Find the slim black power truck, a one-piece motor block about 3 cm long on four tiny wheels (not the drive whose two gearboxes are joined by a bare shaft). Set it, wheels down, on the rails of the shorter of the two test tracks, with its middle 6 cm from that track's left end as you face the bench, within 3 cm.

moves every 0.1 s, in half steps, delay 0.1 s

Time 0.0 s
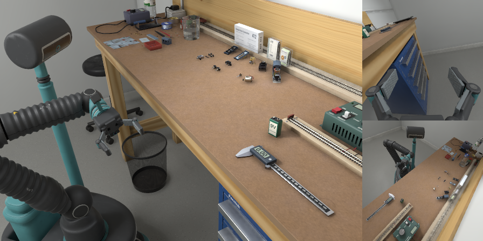C532 R454625427558515420419521445096e341624418

hold
R500494500
R500482500e500482500
R500468500e500464500
R500454500e500454500
R500446500e500456500
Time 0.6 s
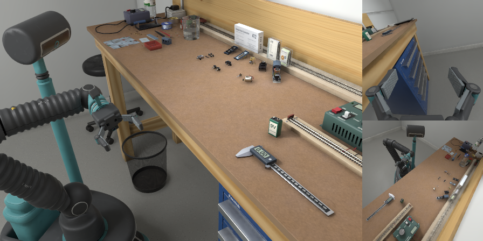C532 R454619427558515420419521445096e341618418

R500448500e500456500
R500454500e500456500
R500456500e500456500
R500460500e500458500
R500464500e500458500
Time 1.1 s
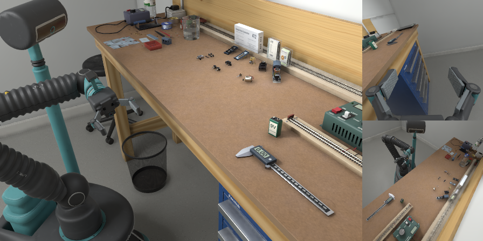C532 R454606427558515420419521445096e341606418

R500472500e498460499
R500486500e500476500
hold
hold
hold
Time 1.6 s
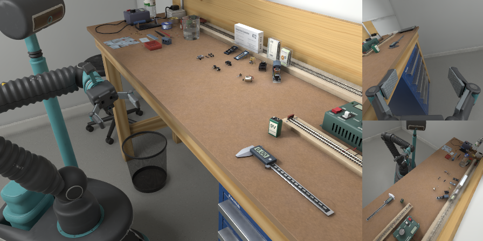C532 R454603427558515420419521445096e341601418

hold
R508482513500492503500
R518464527501484506500
R528452540501478508500
R537450551502472511500
R548452564502468514500
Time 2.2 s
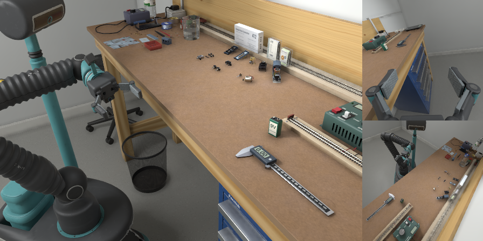C532 R459595433567519428426518436096e345600417

R554458573501466516500
R559466579499466519500
R560474582499466519496
R560484584500466517500
R560488584500464517485
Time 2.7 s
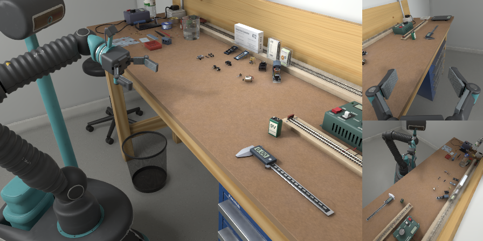C532 R473586453581531450446508417096e356593423

R564492587500464517500
R564494587498464516482
R564498590498464516500
R564498590500464517485
R565498592500464517500
